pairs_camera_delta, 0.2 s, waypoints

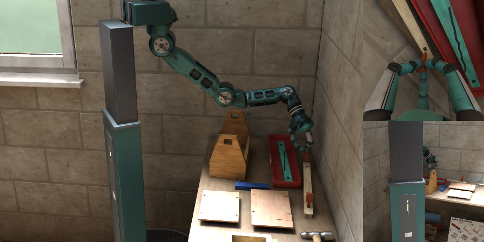R 531 115 1832, 26 91 32, -29 -24 93, 10, tips 0 -14 152, 10 6 152, -12 7 152. Base. Camera 921, -1 -92 -38

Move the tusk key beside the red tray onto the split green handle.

position x=-11 y=-20 z=+32 rotation rx=+0.0 ry=+0.9 rz=-4.7 grip=-10 thumb thumb_x=+0 thumb_y=+11 thumb_z=-6 index index_x=-15 index_y=-7 index_z=-8 middle middle_x=+18 middle_y=-11 middle_z=-11 | base forward=+0 left=+0 turn_left=+0.0
